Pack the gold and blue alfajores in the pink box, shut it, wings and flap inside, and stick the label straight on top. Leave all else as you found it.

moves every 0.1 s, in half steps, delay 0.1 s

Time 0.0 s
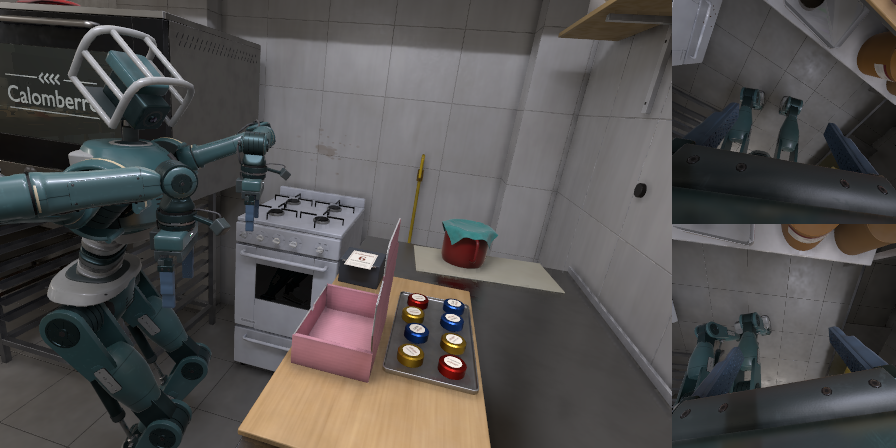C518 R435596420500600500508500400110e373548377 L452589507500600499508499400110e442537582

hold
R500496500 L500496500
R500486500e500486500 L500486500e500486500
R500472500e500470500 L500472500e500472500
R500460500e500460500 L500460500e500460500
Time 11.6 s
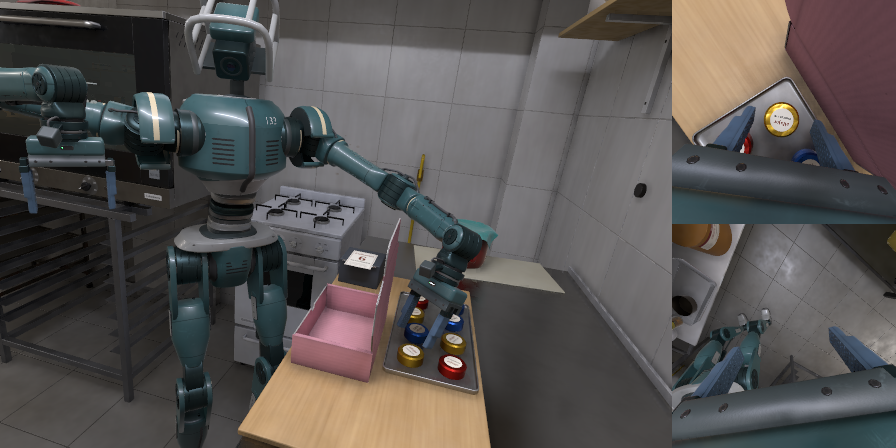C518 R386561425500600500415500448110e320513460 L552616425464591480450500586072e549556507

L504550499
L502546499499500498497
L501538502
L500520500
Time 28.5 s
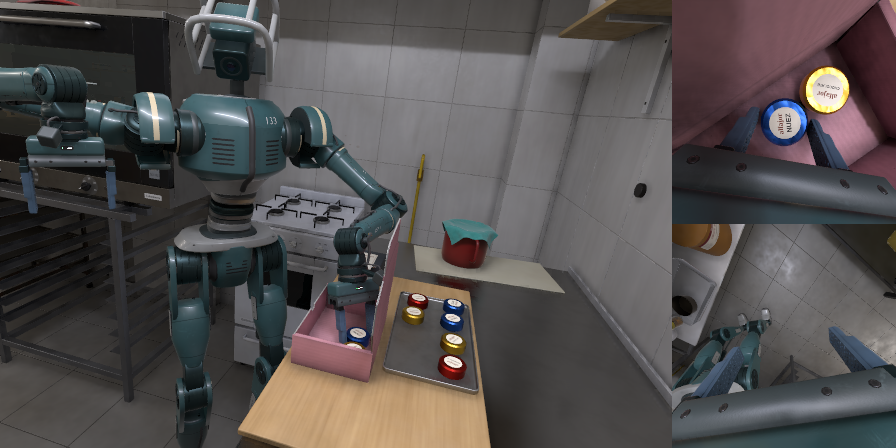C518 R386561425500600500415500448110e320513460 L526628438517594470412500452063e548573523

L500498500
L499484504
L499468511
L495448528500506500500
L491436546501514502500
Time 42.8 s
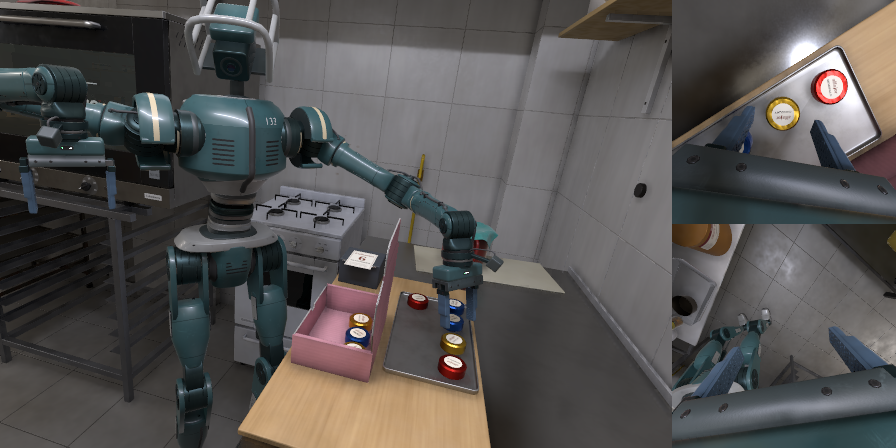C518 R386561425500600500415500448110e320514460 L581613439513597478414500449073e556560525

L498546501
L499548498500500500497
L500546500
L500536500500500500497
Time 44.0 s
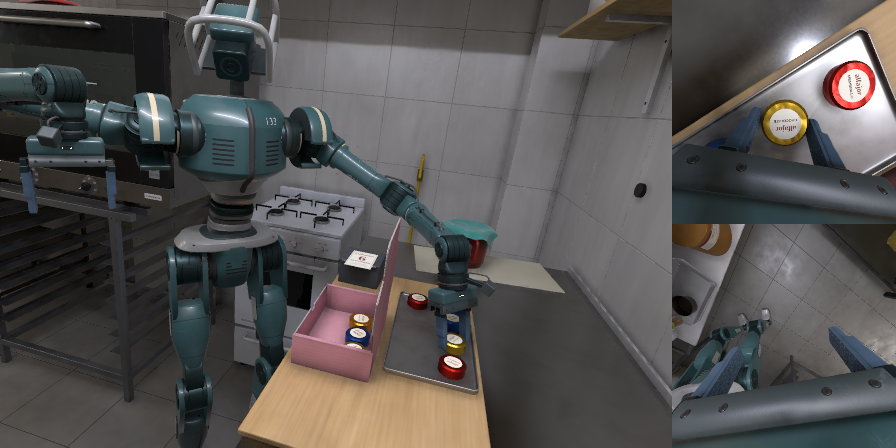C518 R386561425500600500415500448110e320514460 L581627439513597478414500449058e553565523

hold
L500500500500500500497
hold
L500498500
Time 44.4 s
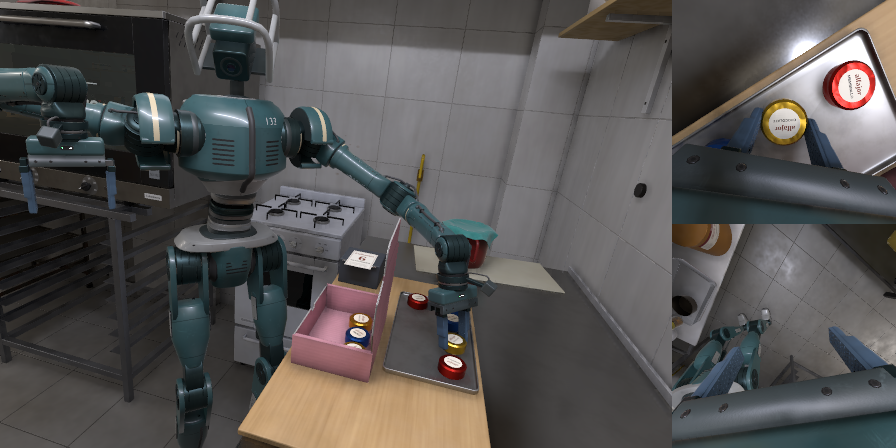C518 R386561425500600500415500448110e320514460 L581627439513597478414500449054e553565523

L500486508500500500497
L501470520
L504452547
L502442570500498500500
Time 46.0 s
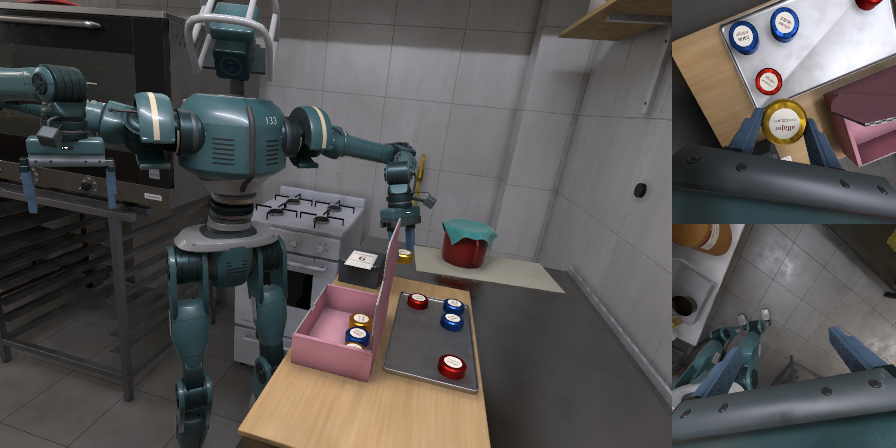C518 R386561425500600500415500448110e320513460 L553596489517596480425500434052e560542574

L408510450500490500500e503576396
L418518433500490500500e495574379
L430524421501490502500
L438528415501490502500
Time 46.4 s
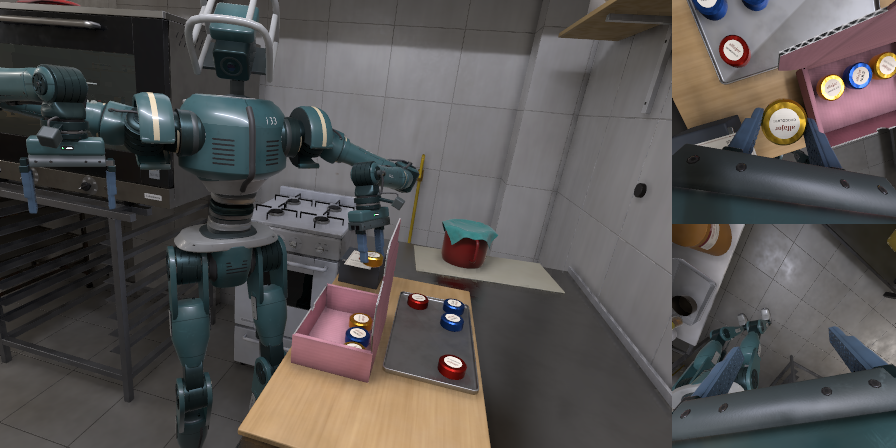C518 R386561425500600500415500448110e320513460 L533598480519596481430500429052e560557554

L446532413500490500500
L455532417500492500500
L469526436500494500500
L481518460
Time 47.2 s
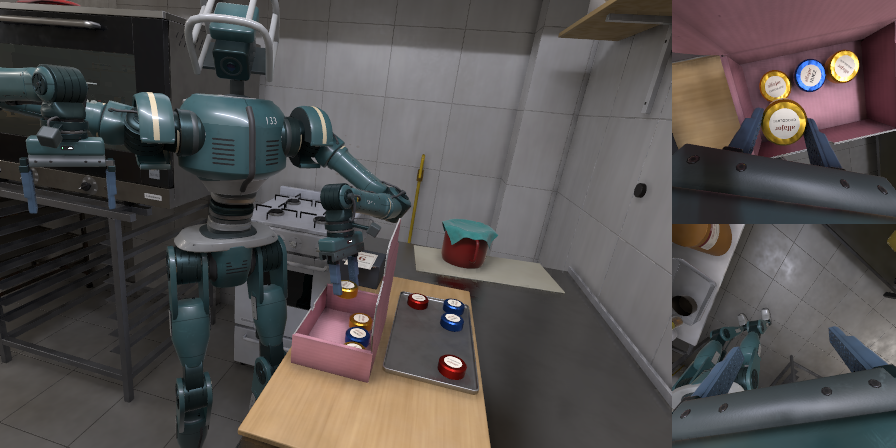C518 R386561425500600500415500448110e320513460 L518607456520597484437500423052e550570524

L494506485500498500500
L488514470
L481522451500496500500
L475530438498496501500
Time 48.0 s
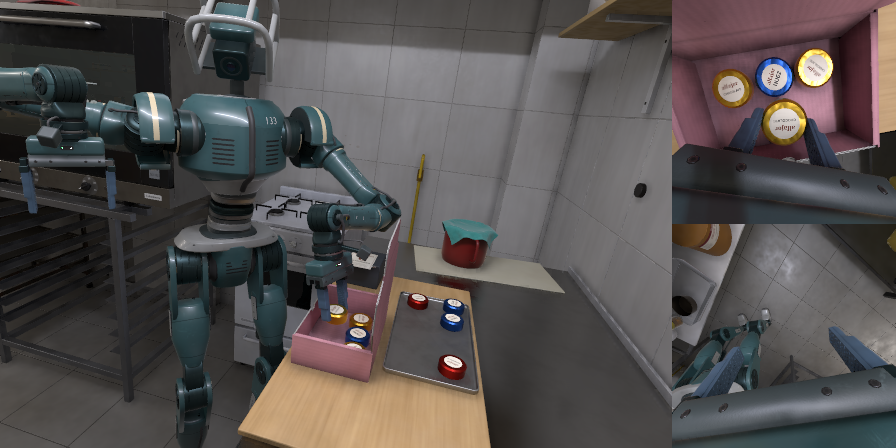C518 R386561425500600500415500448110e320513460 L512616439520597485440500420052e541573510

L485536458
L490530472
L493524483
L497518490
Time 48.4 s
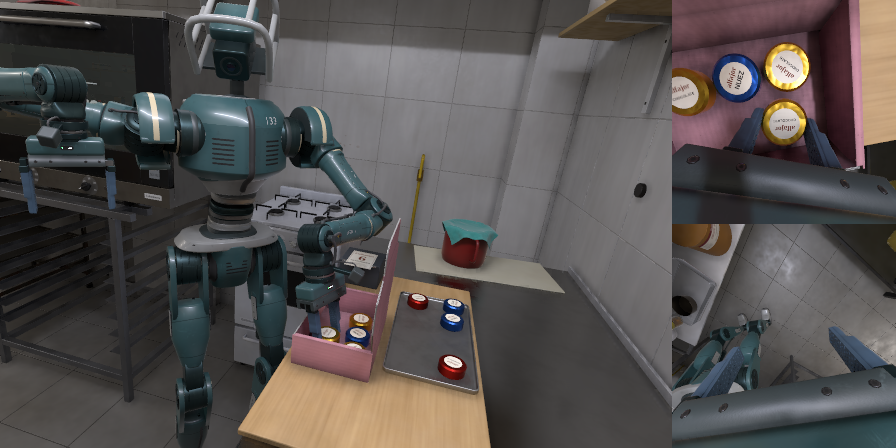C518 R386561425500600500415500448110e320513460 L509624430520597485440500420052e534575504

L499510496
hold
hold
hold
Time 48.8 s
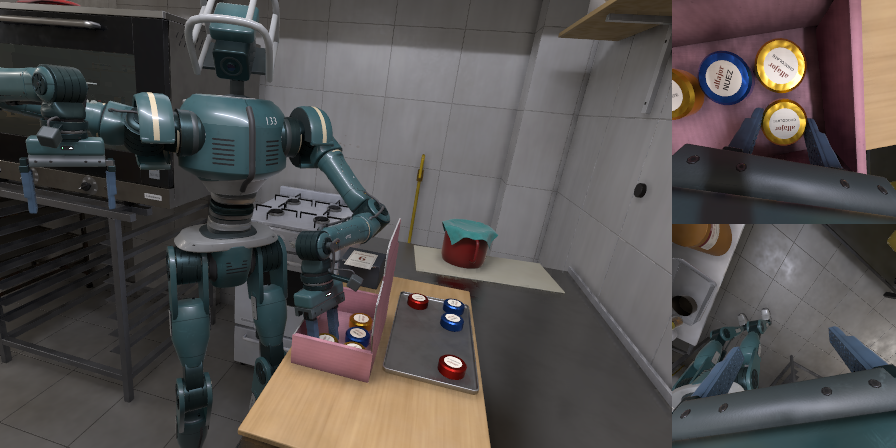C518 R386561425500600500415500448110e320513460 L508627428520597485440500420052e533576503

L500500500500498500511
hold
hold
hold
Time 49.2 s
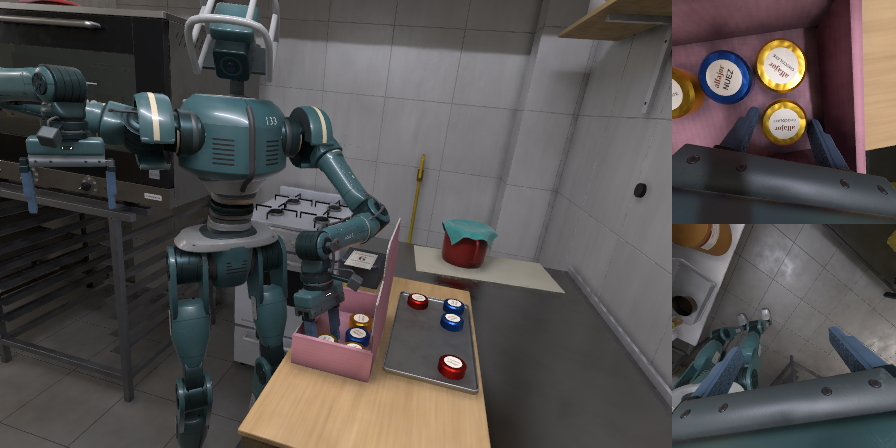C518 R386561425500600500415500448110e320513460 L508627428521597485441500420063e533576503

L502492506
L506478513
L514460529500502500500
L523444550
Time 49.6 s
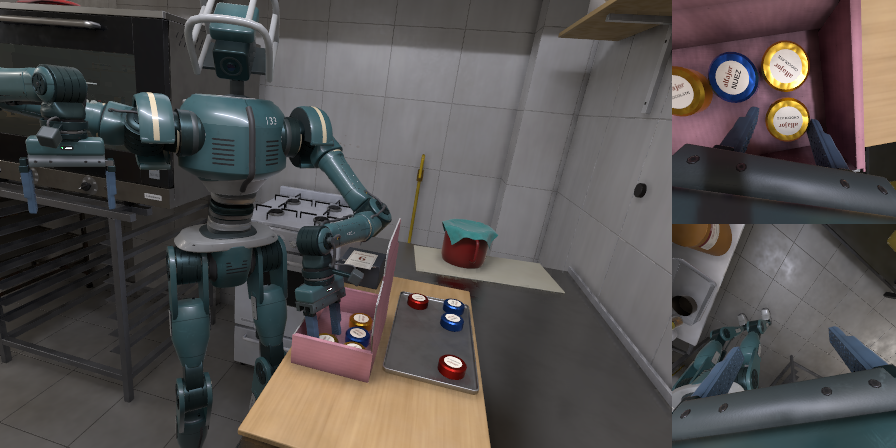C518 R386561425500600500415500448110e320513460 L509623431520597485440500420063e534575504

L533440570501504502500e557480551
L540442580503508503500
L543446584505510505500
L545452585505510505500
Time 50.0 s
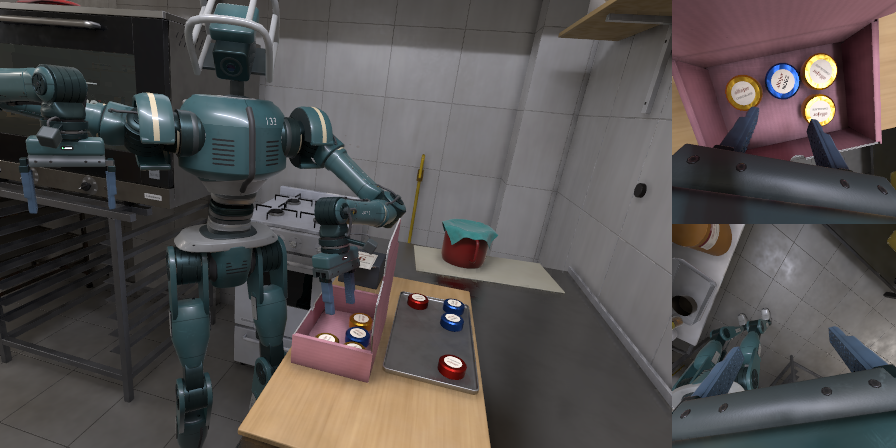C518 R386561425500600500415500448110e320513460 L516611446518597484437499423063e545572515

L548458589505512505500
L553464590505512505500
L556468589507512504504
L559474590507512504500
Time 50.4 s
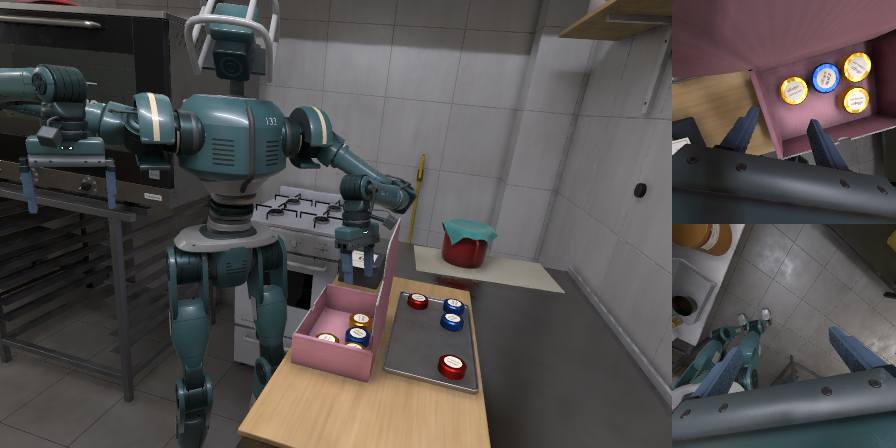C518 R386561425500600500415500448110e320513460 L527602465513598486430499428064e555566533

L564480586506512507505
L569486583506512507500
L577492573505514505500
L586496560507514502500
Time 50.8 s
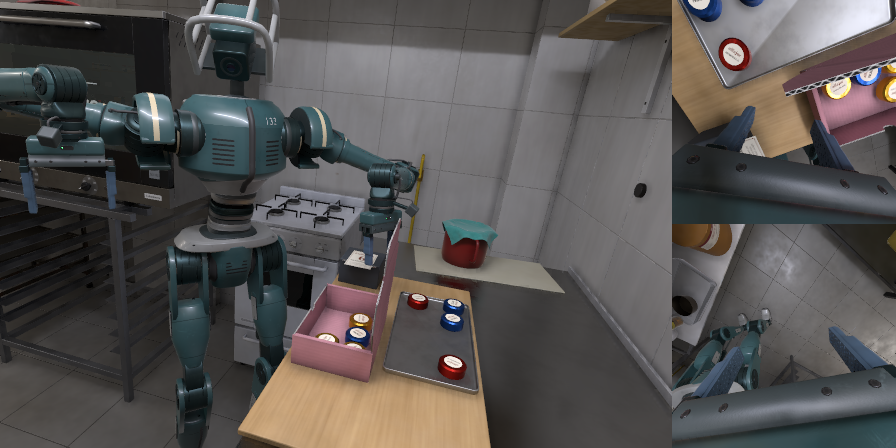C518 R386561425500600500415500448110e320513460 L541598483508599489424499435072e561555557

L594498535507512502500
L600502504505510505500
L598508472505510505503e506506469
L590514447505512503500
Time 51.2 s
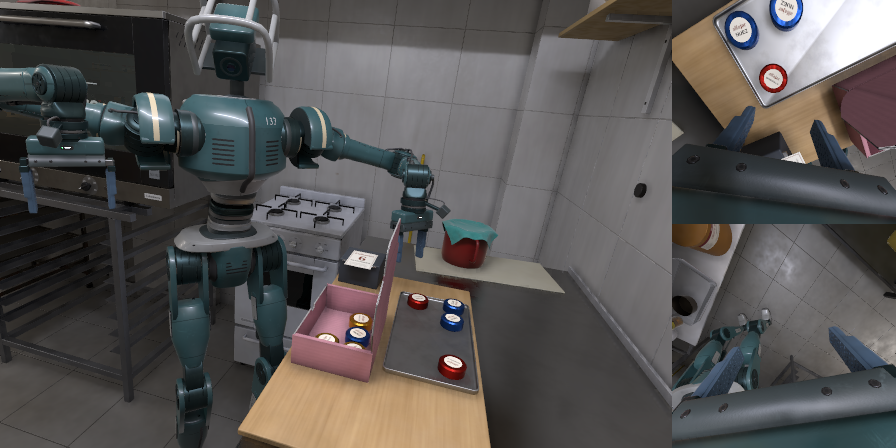C518 R386561425500600500415500448110e320513460 L562598488504600493418499442073e561547568

L579520430504512501500
L569530424504510501500
L559536426504506499500
L547540436
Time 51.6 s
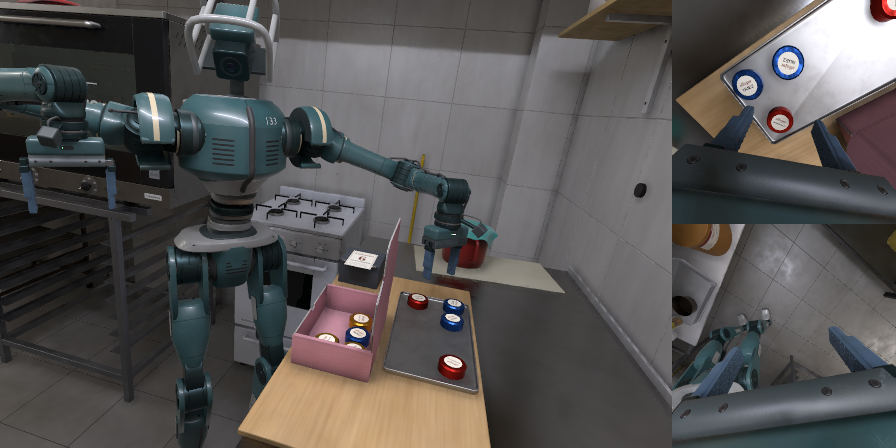C518 R386561425500600500415500448110e320513460 L579603474501600496414499449075e562553552

L534538450
L523536463
L514530474
L509522485
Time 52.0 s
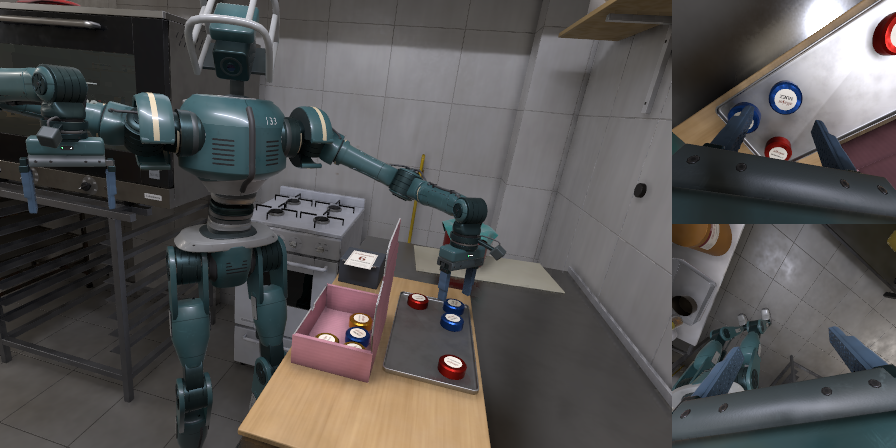C518 R386561425500600500415500448110e320513460 L586611465501600497414500449075e560557538

L504514493
L499508498
hold
hold
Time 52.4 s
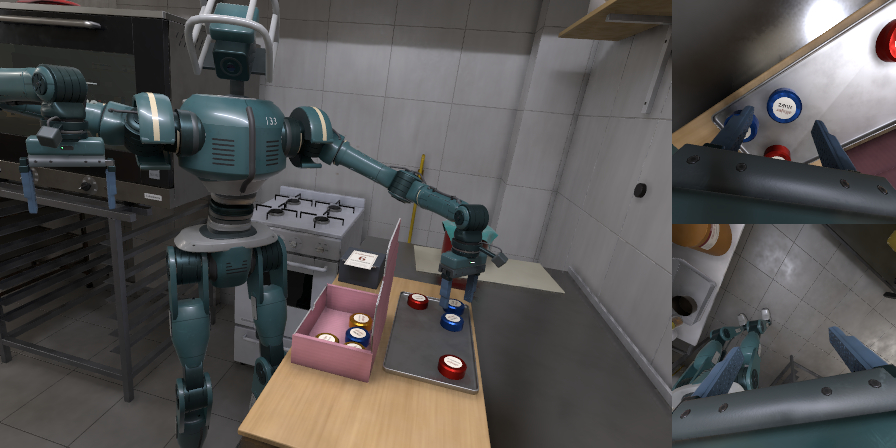C518 R386561425500600500415500448110e320513460 L586614463502600497414500449075e559558535

hold
L500514500500500500497
L502530499500500500496
L502544499
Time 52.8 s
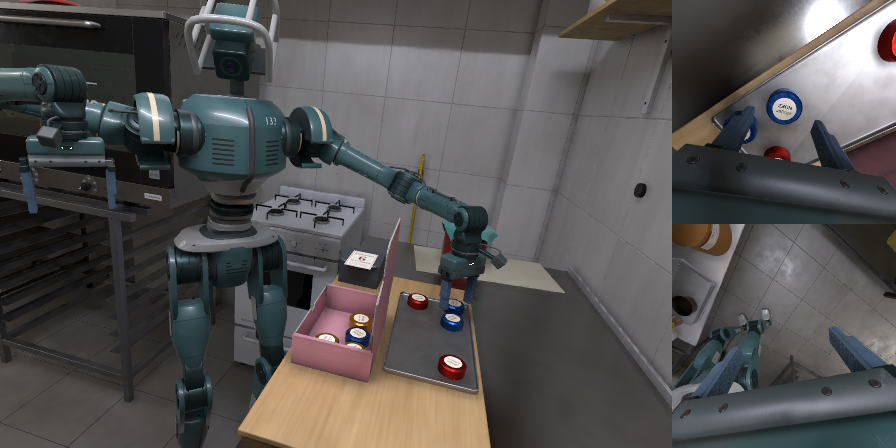C518 R386561425500600500415500448110e320513460 L586616463502600497414500449071e559559535

L500550500500500500497
L499546498
L500538500500500500497
L500520500
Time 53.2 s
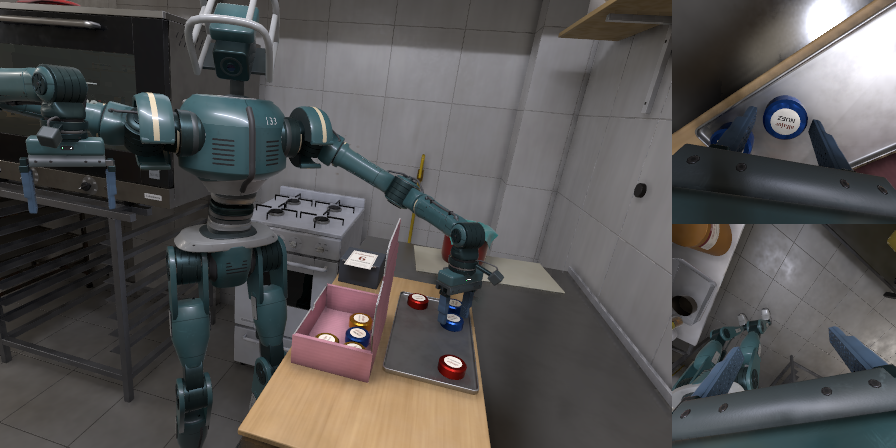C518 R386561425500600500415500448110e320513460 L587626463502600497414500449065e557562534

hold
hold
L500500500500500500497
L500500500500500500496
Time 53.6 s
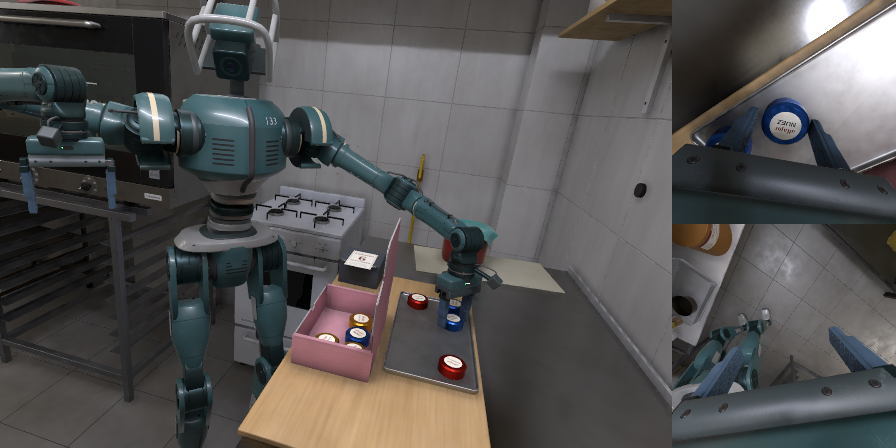C518 R386561425500600500415500448110e320513460 L587627463502600497414500449062e557563534

L500500500500500500497
hold
L500500500500500500497
hold
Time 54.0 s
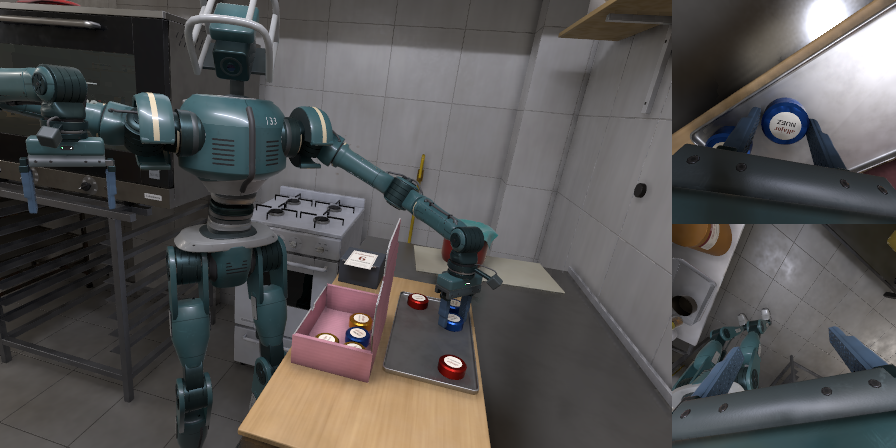C518 R386561425500600500415500448110e320513460 L587627463502600497414500449056e557563534

L500500500500500500497
hold
L500498500
L499486504
L496468509500500500497
L488444524500500500496
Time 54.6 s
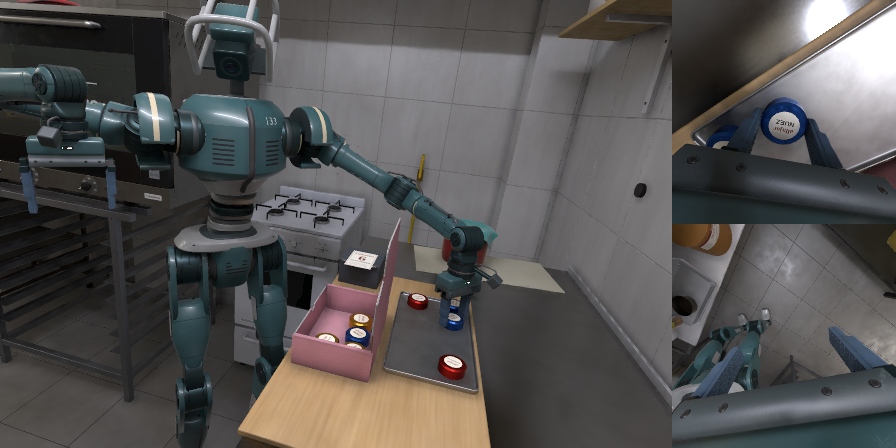C518 R386561425500600500415500448110e320513460 L586626463502600497414500449054e557563534

L478428541500500500508e520468559
L467424554
L456428559
L444436560
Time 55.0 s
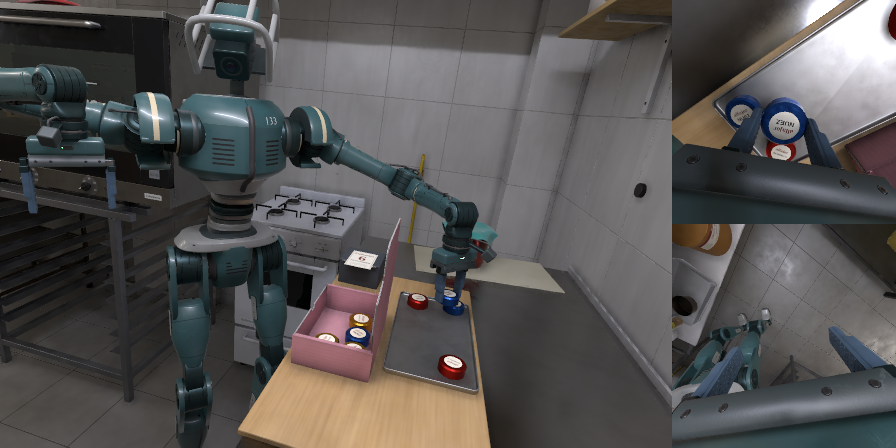C518 R386561425500600500415500448110e320513460 L582612471502600496414500449053e561557546

L435444561
L424456557501498502500
L416466551
L407476541
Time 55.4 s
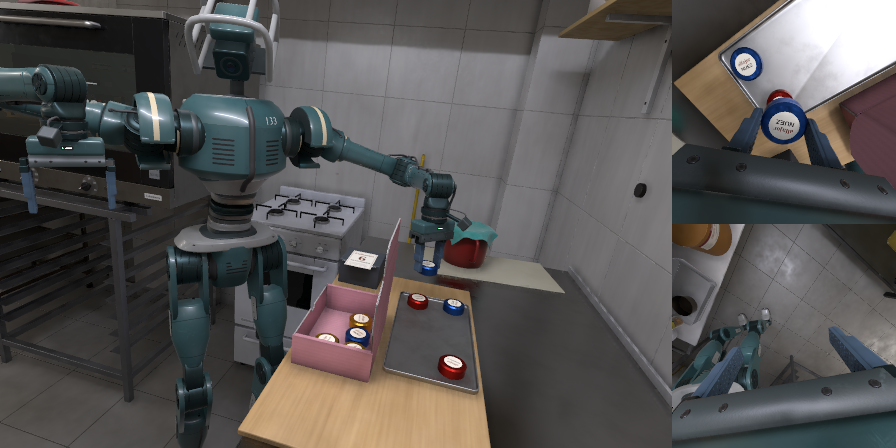C518 R386561425500600500415500448110e320513460 L568600484503600496414500449053e562550561

L401486526
L401498501502498501500
L403506476
L411512453
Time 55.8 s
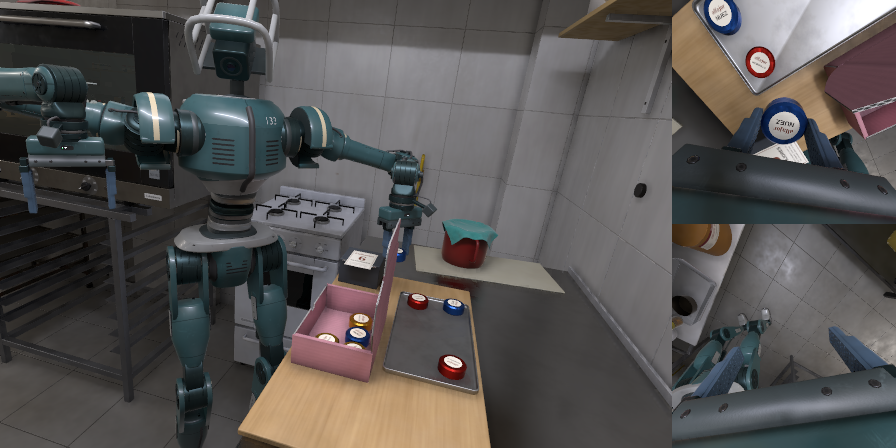C518 R386561425500600500415500448110e320513460 L548596489503600497415500448053e561549565

L421518436e494548408
L432522423
L441524418499498502500
L448528419
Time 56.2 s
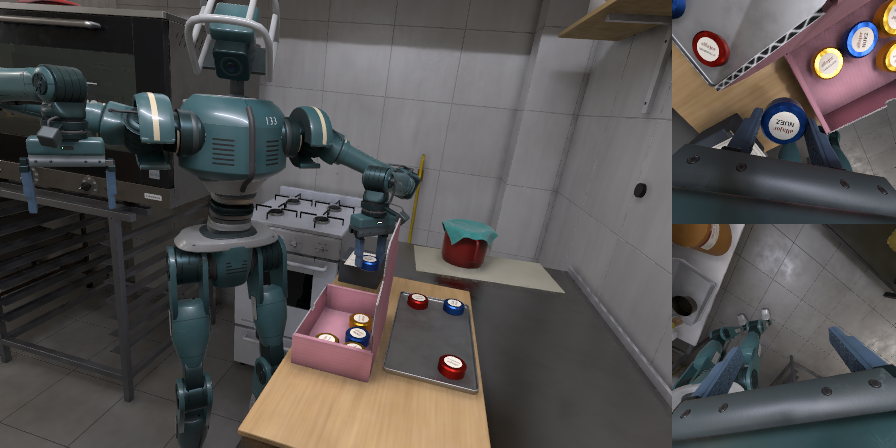C518 R386561425500600500415500448110e320513460 L531600476502600497415501448053e560559545

L455530425500500500500
L466524443
L480516462
L491508482
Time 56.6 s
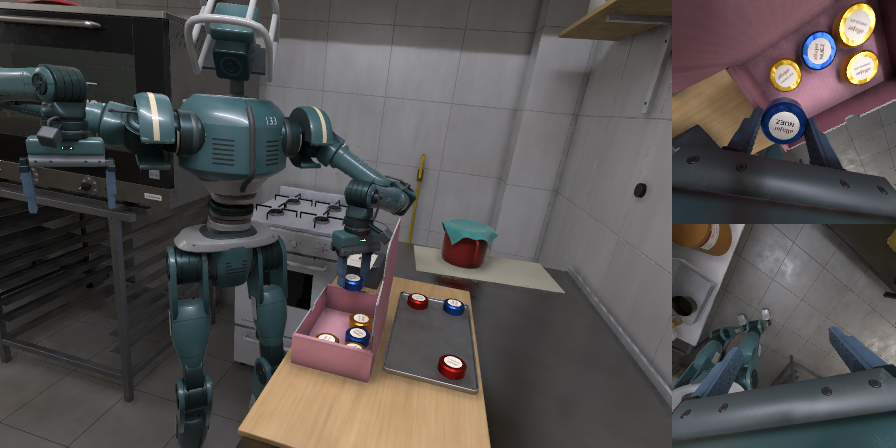C518 R386561425500600500415500448110e320513460 L521606461502600498415500447053e554566528

hold
hold
hold
L493506489
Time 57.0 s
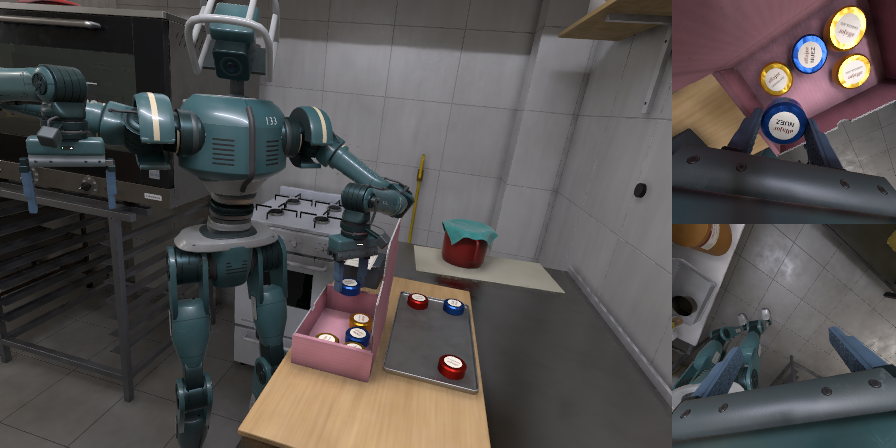C518 R386561425500600500415500448110e320513460 L520607458502600497415500447053e553567526

L486516477500498500500
L478530464
L472540456
L472548456
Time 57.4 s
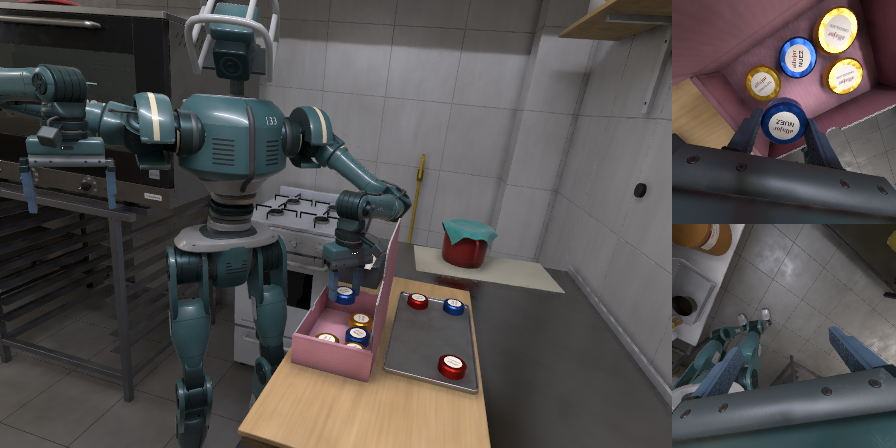C518 R386561425500600500415500448110e320513460 L516612452502600497416500446053e550569521

L478550462
L485548473
L492542484
L496530491
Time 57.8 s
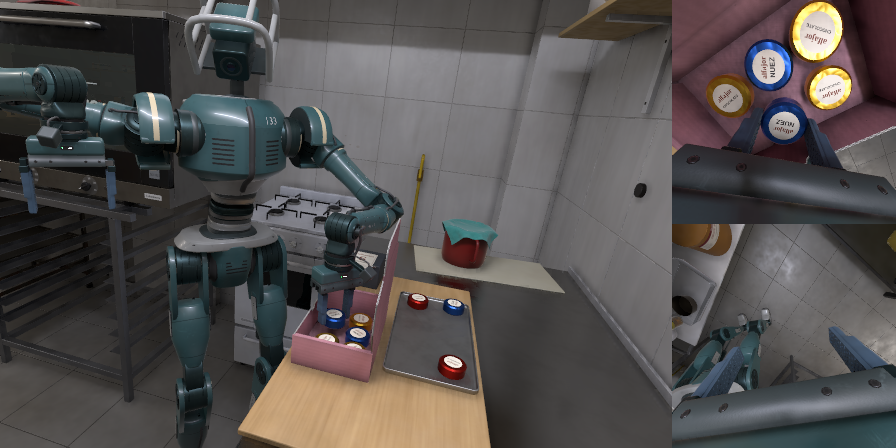C518 R386561425500600500415500448110e320513460 L512622445502600497416500446053e544573515

L499522496
L500516500
L500512500
hold
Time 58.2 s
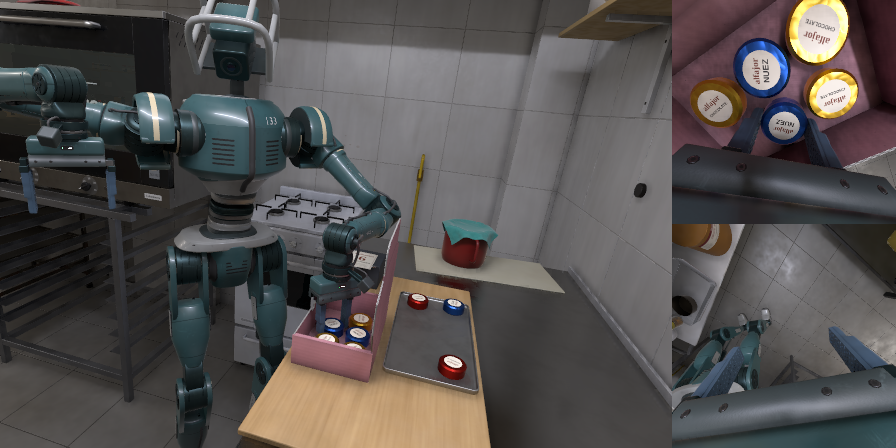C518 R386561425500600500415500448110e320513460 L511627444502600497416500446053e542575514

hold
hold
L500500500500500500510
hold
hold
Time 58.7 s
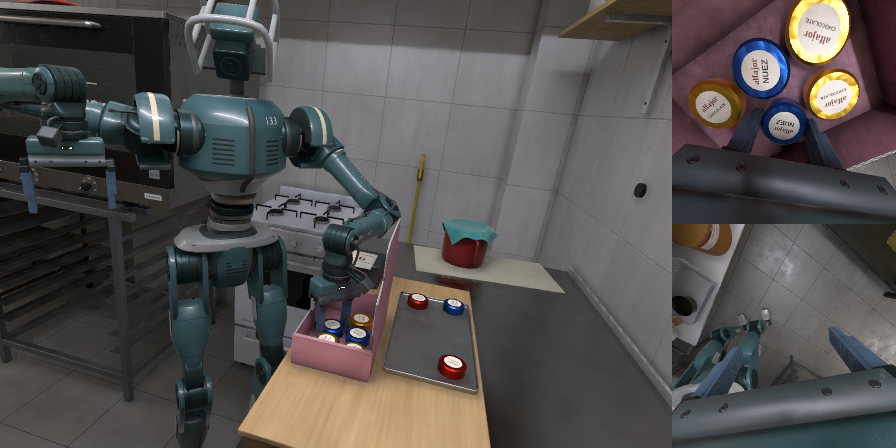C518 R386561425500600500415500448110e320513460 L511627444502600497416500446059e542575514

hold
L501492502
L503476503
L512454515
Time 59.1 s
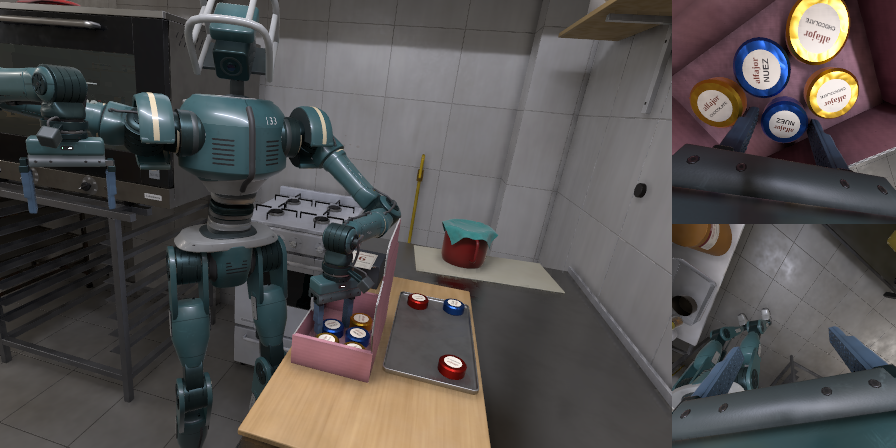C518 R386561425500600500415500448110e320513460 L511626445502600497416500446063e542575515

L525432533e535470524
L536424550502500501500
L540426566
L543436578502500501500
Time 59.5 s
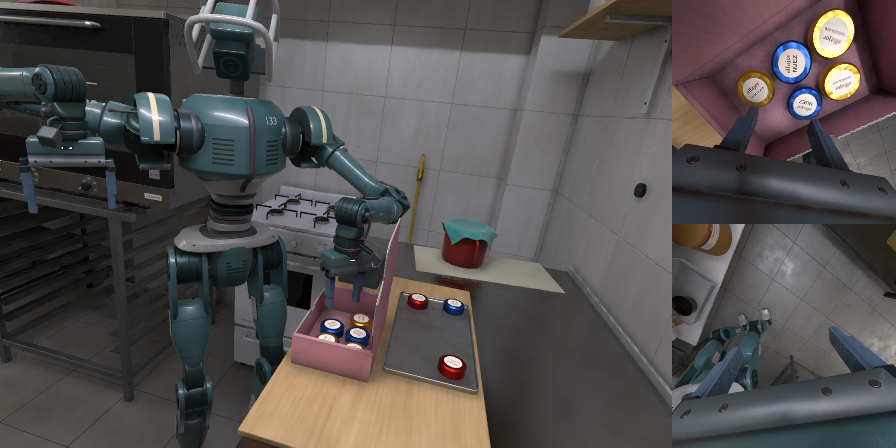C518 R386561425500600500415500448110e320513460 L518612453501600497416500446063e549570519

L545446583505502503500e547456575
L546456587e547444583
L549464591505500503500e537448594
L555474591505500503506
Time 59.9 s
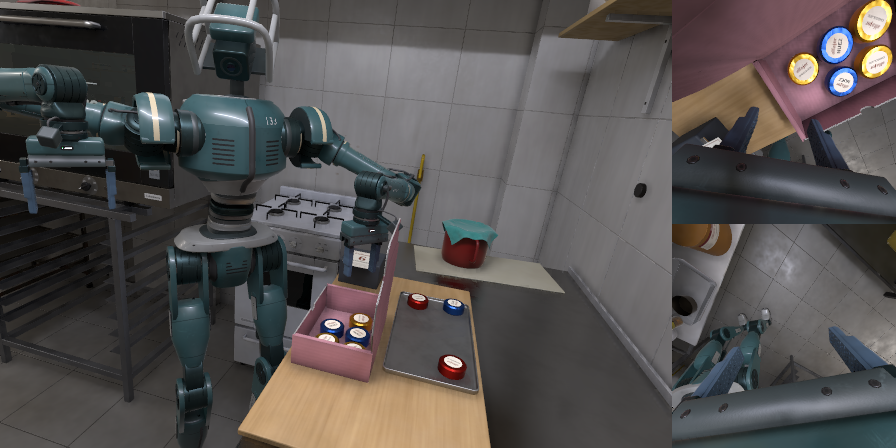C518 R386561425500600500415500448110e320513460 L527600471500600499415500447063e558560536

L566480584505502503500
L579486570505502503505
L592490550
L601494531504500501500
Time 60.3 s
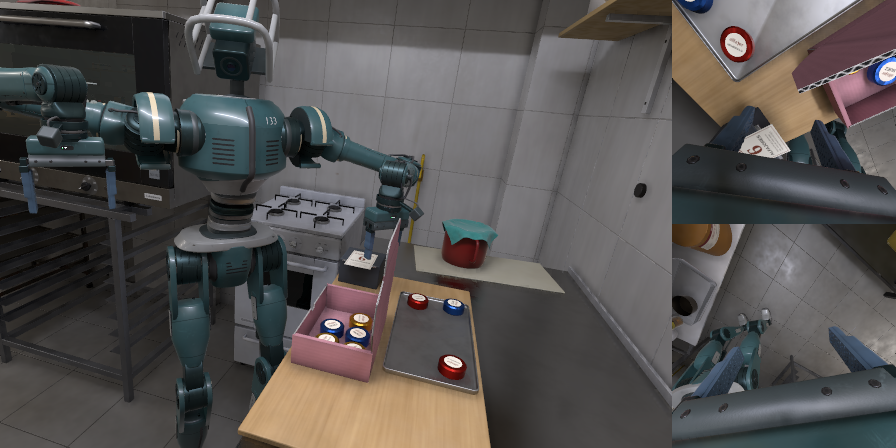C518 R386561425500600500415500448110e320513460 L543596488498600502415499448074e562550557

L607498515505502503500
L610504502
L607512490502500501500
L603522481504500499500
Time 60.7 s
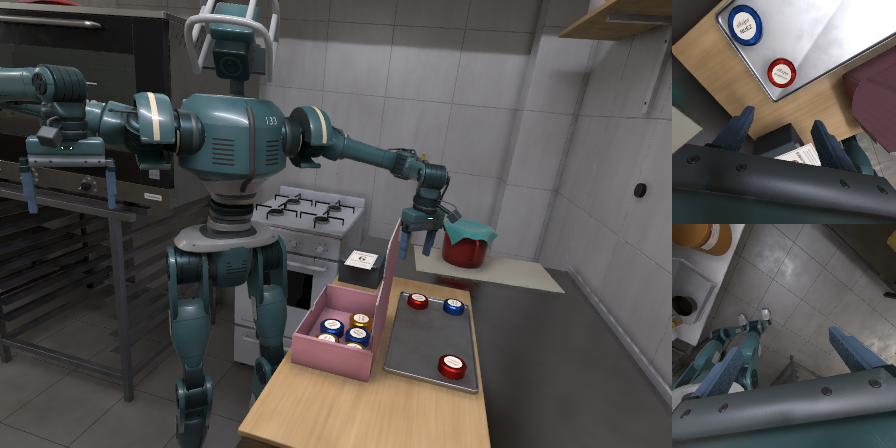C518 R386561425500600500415500448110e320513460 L566596491496600505414499449074e562546564

L601532475504502499500
L590542474
L572548475
L552546478
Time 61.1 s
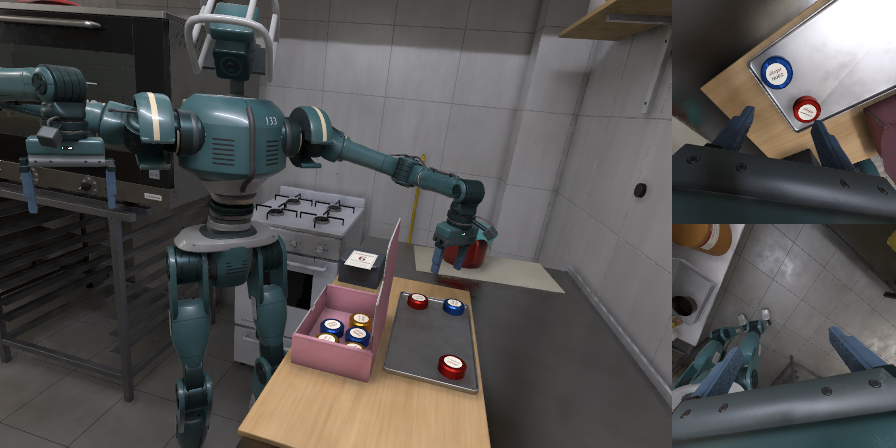C518 R386561425500600500415500448110e320513460 L586604486495600507414499449074e563550554

L535542483
L517536487
L509528494
L503516497
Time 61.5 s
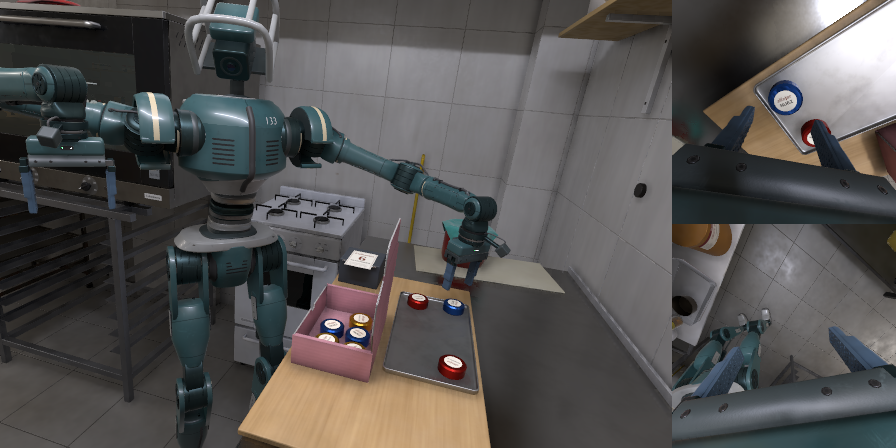C518 R386561425500600500415500448110e320513460 L593612483495600507414499449074e562554547

L501506498
L499502498
hold
hold
L500514500500500500497
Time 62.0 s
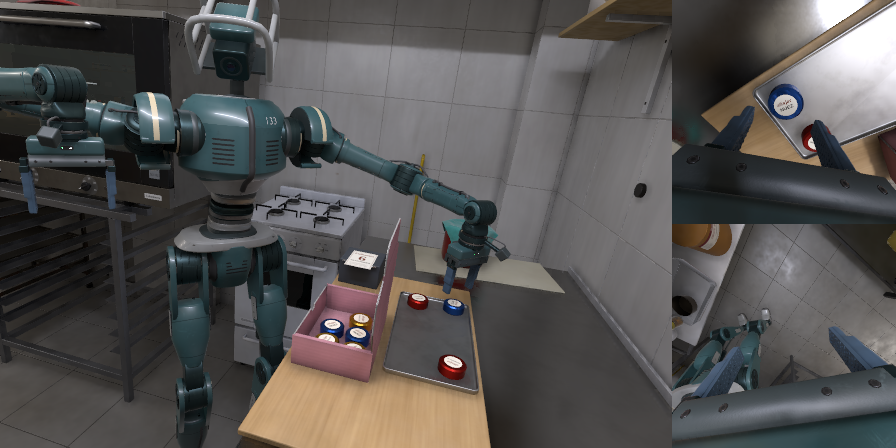C518 R386561425500600500415500448110e320513460 L593614483496600507414500449074e562554546

L499530498500500500496
L499544498500500500497e498508492
L499550498
L500544500500500500497
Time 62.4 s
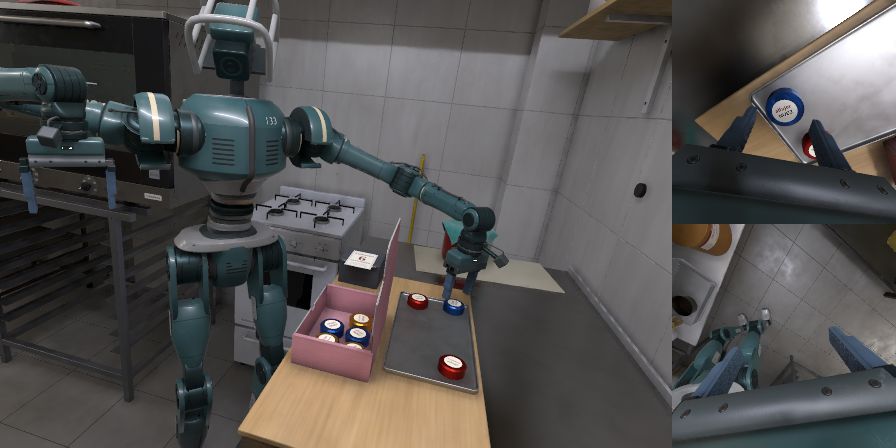C518 R386561425500600500415500448110e320513460 L593620483495600507414500449068e561556545

L498536501
L499520498
L500506500
hold
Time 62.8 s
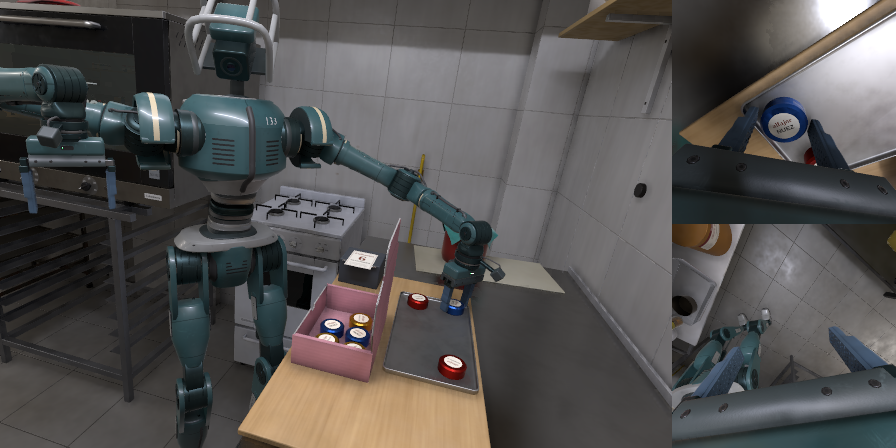C518 R386561425500600500415500448110e320513460 L593627482495600507414500449065e560558543

L500498500500500500497
L500500500500500500496
L500500500500500500497
hold
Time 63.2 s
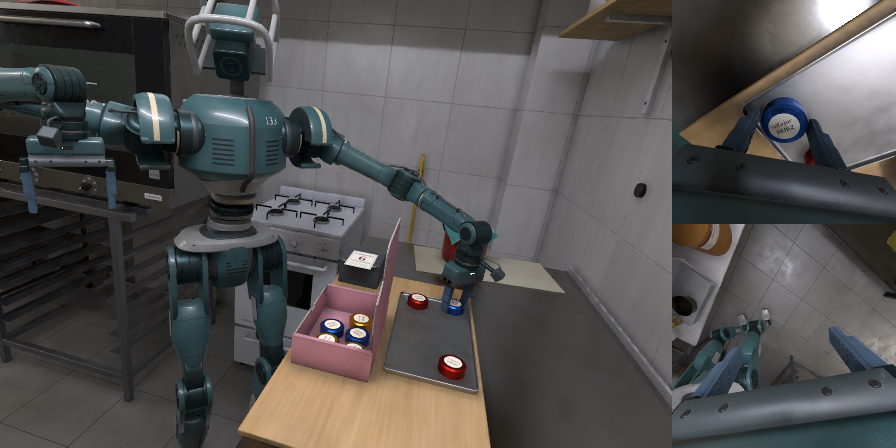C518 R386561425500600500415500448110e320513460 L593627483495600507414500449061e560558543

L500500500500500500497
hold
L500500500500500500497
hold
L500498500
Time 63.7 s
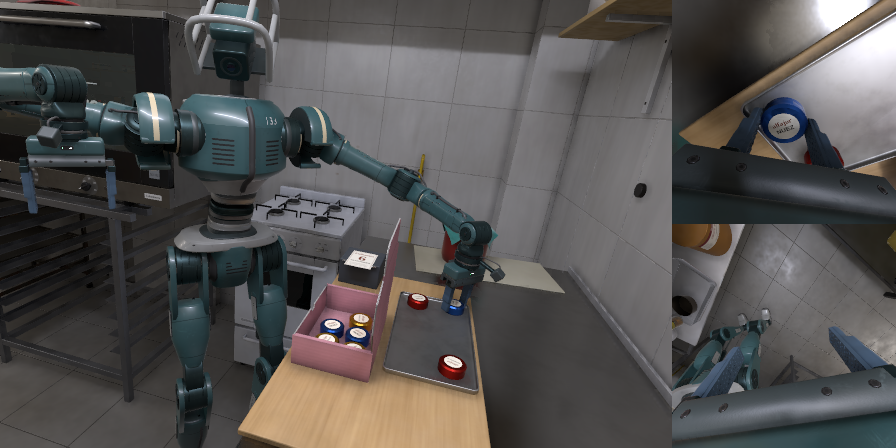C518 R386561425500600500415500448110e320513460 L593627483495600507414500449054e560558544

L496486499
L489468499500500500497
L473444501500500500496
L459424502500500500508
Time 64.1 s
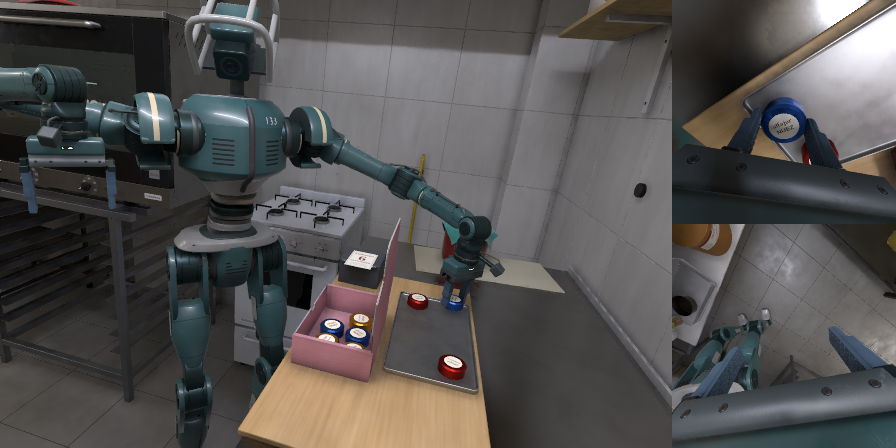C518 R386561425500600500415500448110e320513460 L591623482495600507414500449053e561557545

L450414507
L445412510
L440416514
L436418517
